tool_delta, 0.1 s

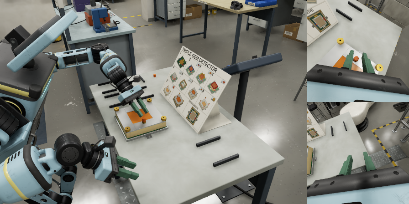R -93 581 516, 75 64 18, 24 0 -97, 34. L -80 643 909, 54 69 -49, -68 0 -74, 26. Base. Camera 749, -3 54 84, 100 5 0

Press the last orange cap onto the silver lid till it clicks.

R500500500 L500500500500500500500
